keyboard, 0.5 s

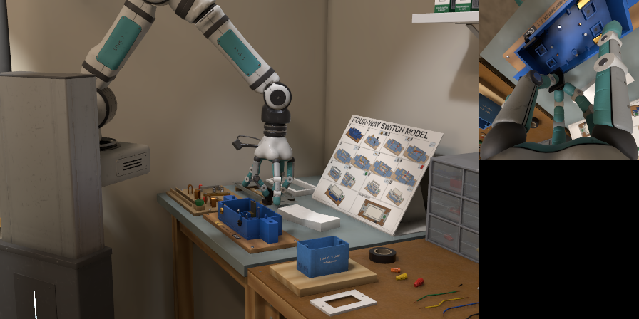R 81 413 1578, -5 100 -1, 91 5 40, 13, tips 0 -14 146, 96 -31 143, 9 12 146, -9 12 146, -90 -29 145. Base. Camera 521, 0 20 98, 100 1 0

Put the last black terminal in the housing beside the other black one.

> d6 f10 s7 x13
